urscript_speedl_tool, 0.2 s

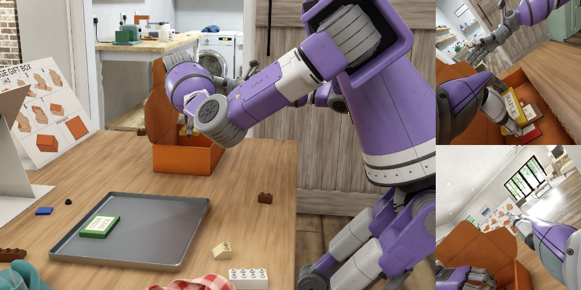R -49 296 1575, -54 20 -82, -84 -6 54, 29, tips 56 104 74, 27 143 96, 4 153 102, -18 145 97. L -69 365 1403, 1 100 1, -14 2 -99, 87, tips 15 3 125, 21 -98 126, 4 -99 125, -13 -98 122. Base. Camera 1248, 0 29 96, 100 -1 0

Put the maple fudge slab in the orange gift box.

speedl(in_tool([0.000, 0.000, 0.000, 0.00, 0.00, 0.00]), a=5) # right
rq_move(177) # right
set_thumb([0.000, 0.000, 0.000]) # right
set_index([0.000, 0.000, 0.000]) # right
set_middle([0.000, 0.000, 0.000]) # right
set_ring([0.000, 0.000, 0.000]) # right
speedl(in_tool([-0.001, 0.006, 0.137, 0.00, 0.00, 0.00]), a=5) # left
rq_move(64) # left
set_thumb([0.000, 0.000, 0.000]) # left
set_index([0.000, 0.000, 0.000]) # left
set_middle([0.000, 0.000, 0.000]) # left
set_ring([0.000, 0.000, 0.000]) # left
set_base([0.000, 0.000, 0.00])
